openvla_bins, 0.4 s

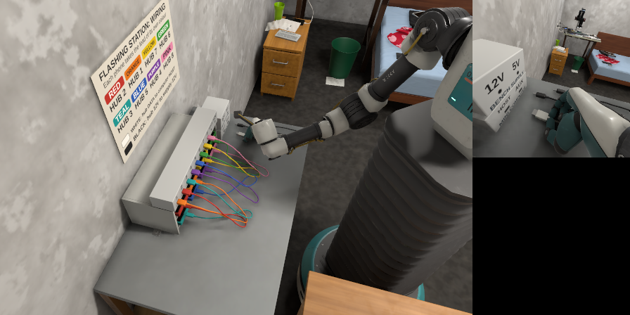R 38 -81 1347, -41 46 79, 37 -71 61, 0, tips 18 37 106, 19 52 107, 6 44 69, -10 40 61, -21 40 55. Base. Camera 1768, 0 -65 -76

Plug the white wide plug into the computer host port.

128 128 128 128 128 128 0 128 128 128 128 128 128 128 128 124 128 129 127 128 129 126 128 128 128
